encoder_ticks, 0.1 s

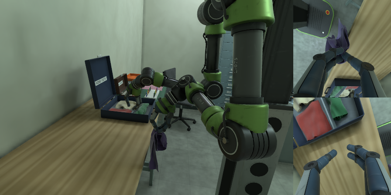R joints -10 -13 118 -33 -63 -151, 465 -243 963, 14 -23 -96, -93 30 -21, 25, tips 0 -22 146, 12 20 147, -12 20 147. L joints -68 -23 127 -49 -90 -100, 278 14 966, 20 -5 -98, 94 29 17, 0, tips 0 8 145, 12 -4 146, -12 -4 146. Torso joints 745. Base. Camera 227 762 1356, 14 -94 -31, -99 -16 5
1934,1897,3390,1669,1333,333,25,0,-22,146,12,20,147,-12,20,147,1273,1790,3488,1489,1020,913,0,0,8,145,12,-4,146,-12,-4,146,745,0,0,2048

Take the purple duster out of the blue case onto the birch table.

1934,1897,3390,1669,1333,333,24,0,-22,146,12,20,147,-12,20,147,1284,1791,3485,1492,1029,907,0,0,-21,126,12,19,133,-12,18,134,745,0,0,2048
